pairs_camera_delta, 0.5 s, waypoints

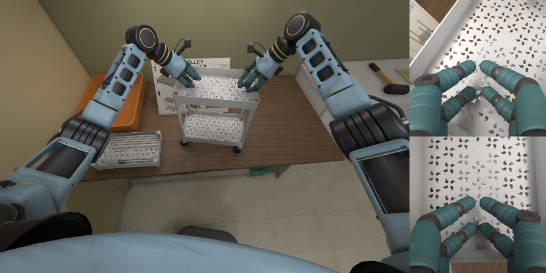R 148 -189 595, -50 42 76, 14 -82 55, 4, tips 19 -10 131, 19 10 131, -19 10 131, -19 -9 131. L -41 -216 613, 60 23 77, 36 78 -52, 4, tips 19 10 131, 19 -10 131, -19 -10 131, -19 13 132. Base. Head 8 56. Camera 747, 0 -56 -83

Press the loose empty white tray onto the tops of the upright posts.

R: position x=+28 y=+11 z=-77 rotation rx=+0.2 ry=+0.0 rz=+0.0 grip=+56 thumb thumb_x=+0 thumb_y=-28 thumb_z=+0 index index_x=+0 index_y=+28 index_z=+0 middle middle_x=+0 middle_y=+28 middle_z=+0 ring ring_x=+0 ring_y=-29 ring_z=+0 | L: position x=-40 y=+4 z=-71 grip=+56 thumb thumb_x=+0 thumb_y=+28 thumb_z=+0 index index_x=+0 index_y=-28 index_z=+0 middle middle_x=+0 middle_y=-28 middle_z=+0 ring ring_x=+0 ring_y=+25 ring_z=-1 | base forward=+0 left=+0 turn_left=+0.0
